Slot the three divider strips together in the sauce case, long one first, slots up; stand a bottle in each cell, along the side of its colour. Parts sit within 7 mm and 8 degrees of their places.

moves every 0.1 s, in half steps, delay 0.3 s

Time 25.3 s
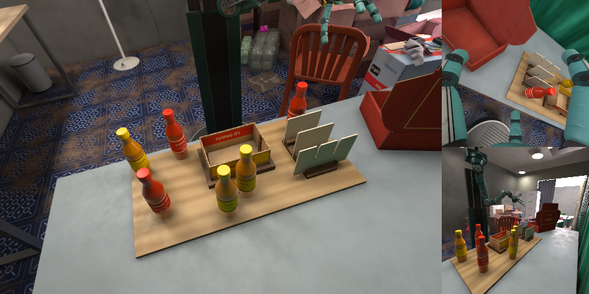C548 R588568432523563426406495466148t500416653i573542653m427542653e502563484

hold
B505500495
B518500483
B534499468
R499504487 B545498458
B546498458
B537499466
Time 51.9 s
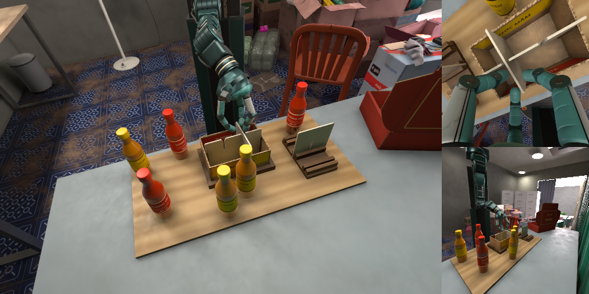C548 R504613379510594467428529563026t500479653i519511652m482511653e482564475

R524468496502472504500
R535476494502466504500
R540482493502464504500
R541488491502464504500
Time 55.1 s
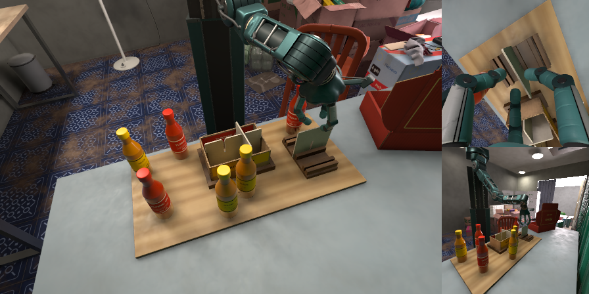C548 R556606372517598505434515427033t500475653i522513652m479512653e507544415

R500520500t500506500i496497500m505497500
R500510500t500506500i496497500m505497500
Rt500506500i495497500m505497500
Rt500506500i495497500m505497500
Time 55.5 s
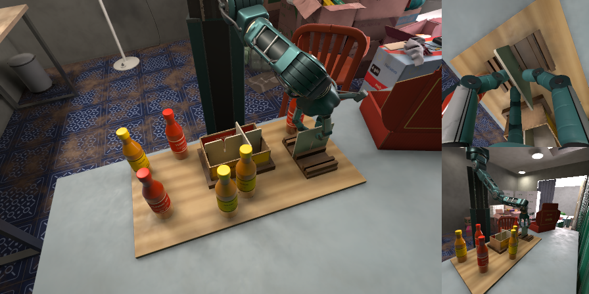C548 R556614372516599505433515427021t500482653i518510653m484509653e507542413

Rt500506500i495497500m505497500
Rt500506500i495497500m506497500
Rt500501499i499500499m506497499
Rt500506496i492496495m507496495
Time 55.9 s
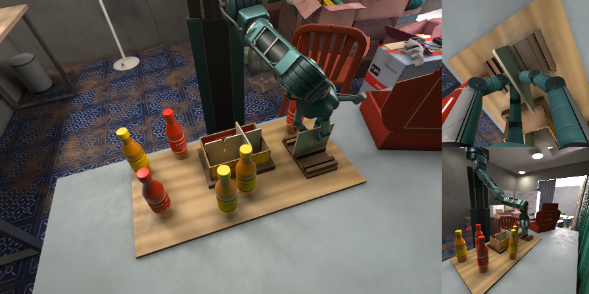C548 R556615372516599505433514427008t500490653i512507653m490506653e507542413

Rt500515491i481489487m518490487
Rt500523485i472484479m526485477
Rt500524485i471483477m528484476
hold
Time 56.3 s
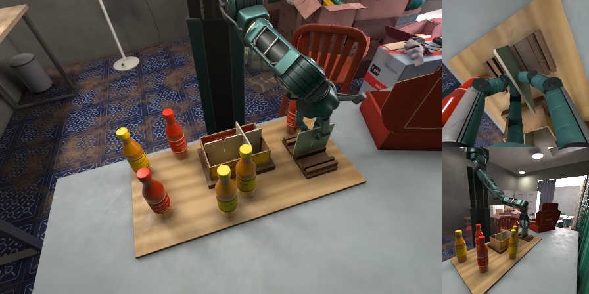C548 R556615372516599505433514427003t500492652i511506652m493504653e507542413

Rt500522485
R500496500
R500478500
R500460500500502500500
R497444498498512499500
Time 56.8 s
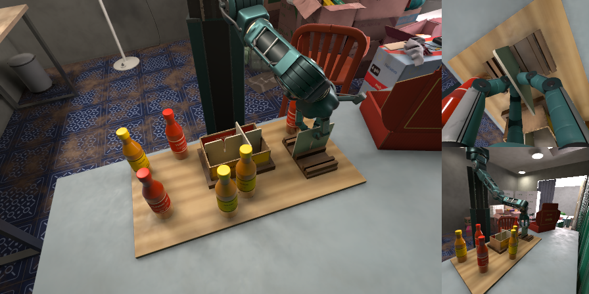C548 R556615372516599505433514427000t500494651i510506652m494503651e507542413

R488438497500522500500
R474442493500530500500
R464452486500536500500
R456462484500538500500
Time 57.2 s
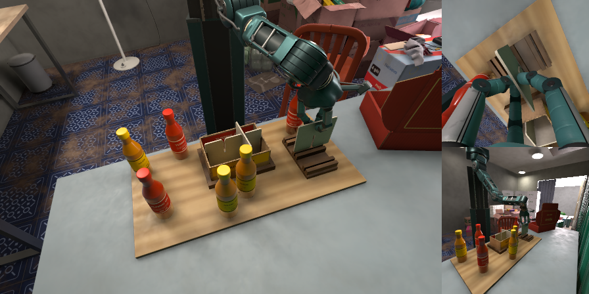C548 R555604371516599503427514433000t500494651i510506652m495503651e505546417

R451468480500538500500
R449470479500536500500
R449472479500536500500
R451472480499538502500
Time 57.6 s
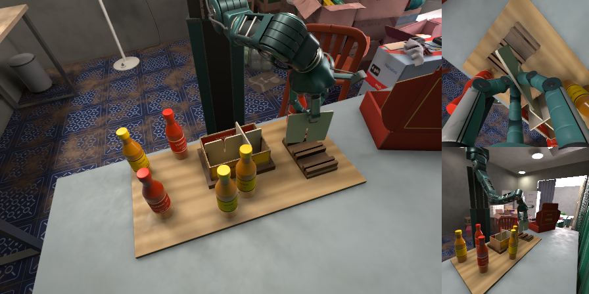C548 R547596368517599499413514452000t500494651i510506652m495503651e500550421

R451472480499538502500
R447474483499538502500
R445478486499538502500
R444480490499538502500
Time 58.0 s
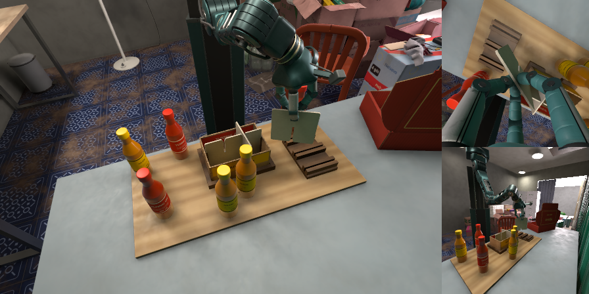C548 R536589364515599494403514478000t500494651i510506652m495503651e494553424

R442482494498536499500
R440488502500536500500
R439492506499538502500
R440496509499538502500
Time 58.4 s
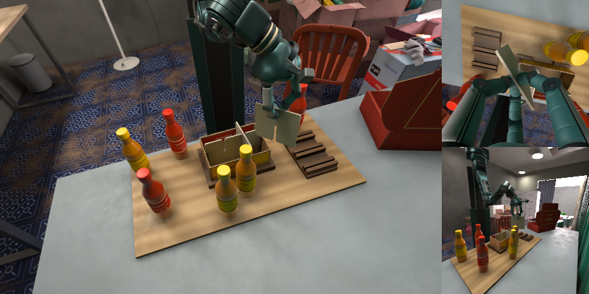C548 R524584361513599490401513506000t500494651i510506652m495503651e489555427

R440500512499538502500
R441500514499538502500
R441500514499536502500
R442500513500536500500
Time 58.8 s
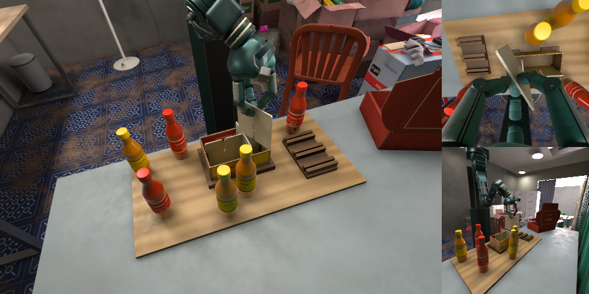C548 R511583362509599486407514533000t500494651i510506652m495503651e485558433

R445502512500534500500
R456502510499528502500
R467500507499520502500
R483500504
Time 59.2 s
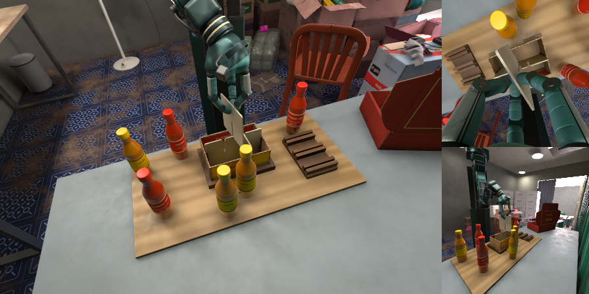C548 R497583365505598483421514560000t500494651i510506652m495503651e482562442

hold
R500500500
hold
R500500500
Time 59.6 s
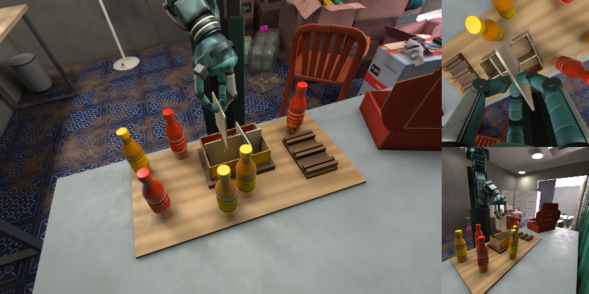C548 R492583366502598483426514566000t500494651i510506652m495503651e481562445

R500506500503500502500
R503512499506500502500
R503514499506500502500
R503514499504500500500
R502518501
R502520501
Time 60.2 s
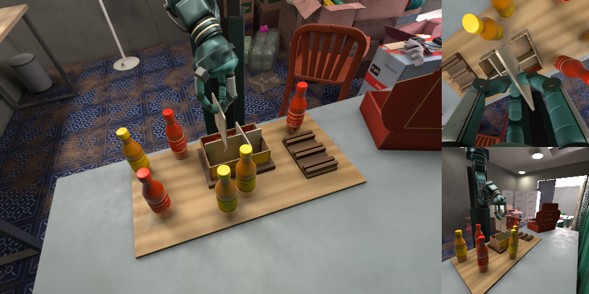C548 R492584366502599485426511567000t500494651i510506652m495503651e481562444

R502520501
R500522500
R500526500
R500528500
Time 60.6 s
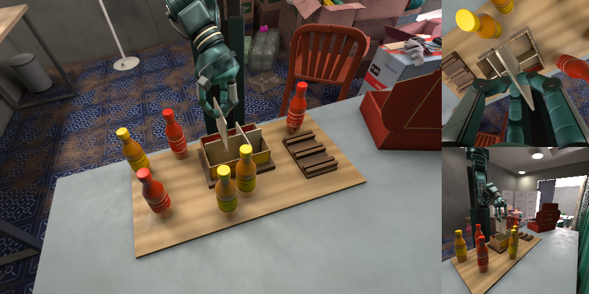C548 R493589366501599487426510567000t500494651i510506652m495503651e481562445

R500532500
R500538500
R500544500
R500546500
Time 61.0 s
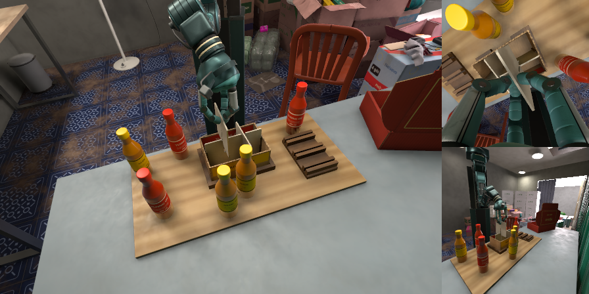C548 R493594366501599487426510567000t500494651i510506652m495503651e481563447

R500544500
R500540500
R499534502
R500524500
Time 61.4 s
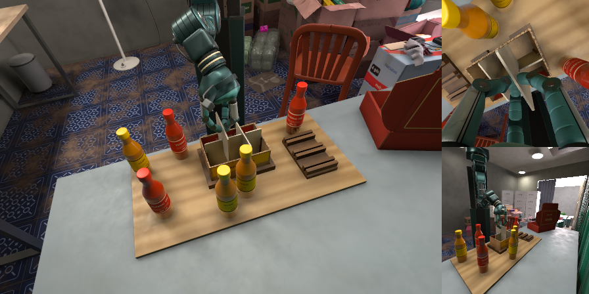C548 R493602366501599487426510567000t500494651i510506652m495503651e481563449

R498514499
hold
hold
R500500500t500517490i478487485m521488484
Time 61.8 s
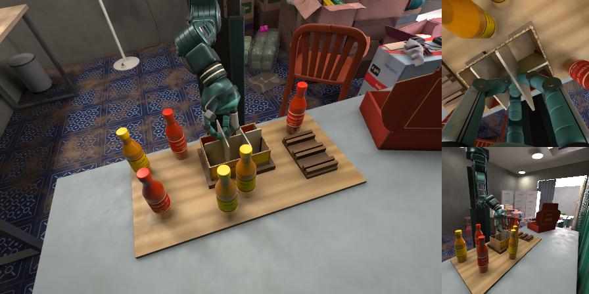C548 R493609366501599487426510567000t500494651i510506652m495503651e482563451

R500498500t500506497i492495496m508496496
Rt500499500i501500500m499500500
Rt500499500
Rt500498499i501501499m499501499
R498498499t500498499i501501499m498501499
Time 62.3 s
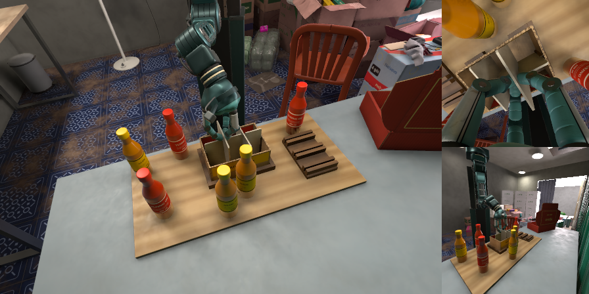C548 R493609366502599487426510567000t500494651i510506652m494503651e482564451

R498482499t500494500i504502500m494503500
R499464497498500499500t500488501i510506500m489506501
R497458493495500497500t500488501m489506501
R495464490492500495500i506503501
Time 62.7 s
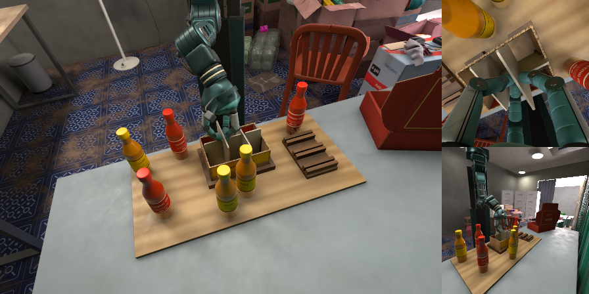C548 R493608366501599487426510567006t500491651i513507652m492505651e482564451

R491480477492500495500i501500500
R486498470493500496500t500498500
R491512477i498499500
R497520491
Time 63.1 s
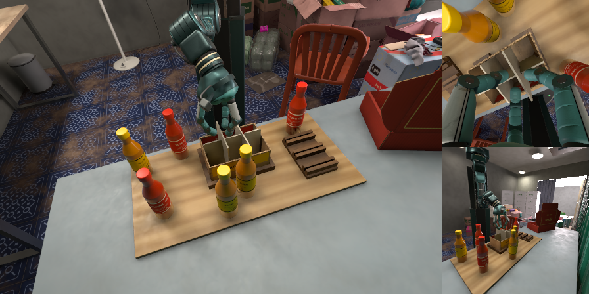C548 R491600364504598482427516566029t500478652i521512652m481511652e481563449

R501524498
R502530501m499501501
R499534502
R500532500m497502502
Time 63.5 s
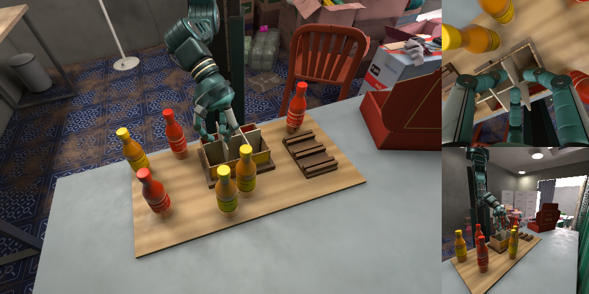C548 R490603360506598480427517566028t500477652i520511652m482511651e480563448

R500522500
Rm495503503
Rm494504504
Rm493504504
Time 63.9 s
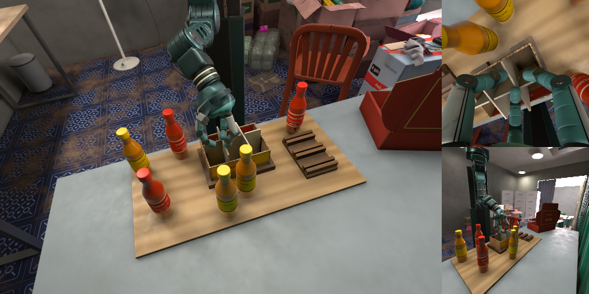C548 R491608361506598480427518566027t500477652i520511652m484509650e481563449

R498506499t500497500i503502500m489506504
R500488500499496502500t500492500i507504500m484509504
R502464497496490502500m483510503
R510434488491482503500m490506501
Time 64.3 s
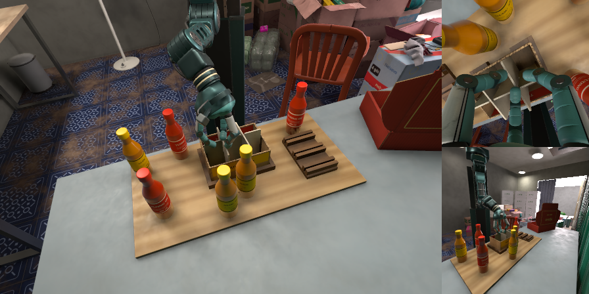C548 R490608361506598480427517566027t500477652i520511652m483510651e481563449

R519416479487476506500m501499499
R532418461486472507500m506497498
R546434444485470509500
R553454432486472507500
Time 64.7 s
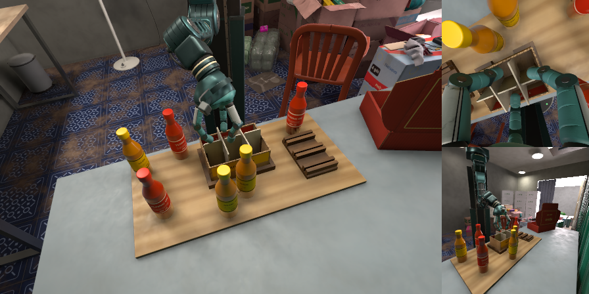C548 R492596358505597475419519555049t500469652i526515652m468519654e480562445

R552472434487474506500
R540492449490480505500
R524506470493488503500
R509508489
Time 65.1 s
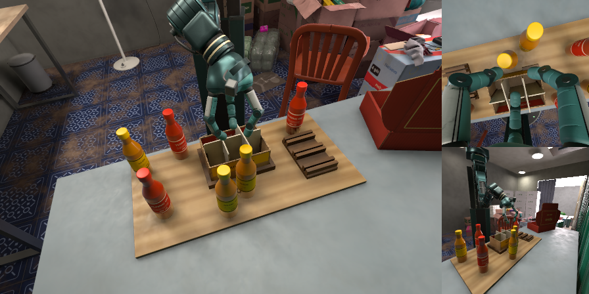C548 R501585346506594467409519538045t500469652i526515652m473516652e482559435

R501502498498498499500
hold
hold
R500522500
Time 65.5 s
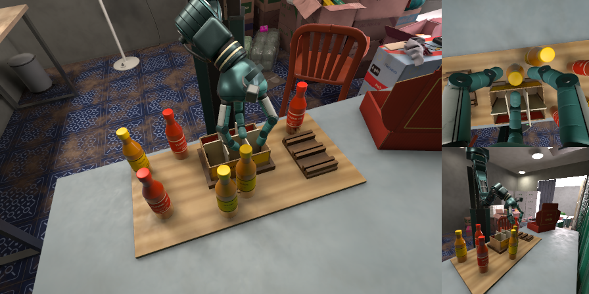C548 R506586341507593464406518529045t500469652i526515652m473516652e483557429

R499544502t500502500i498499500m502499500
R499556502t500504500i496497500m504498500
R499554502497502501500
R500540500t500504500i496497500m504498500
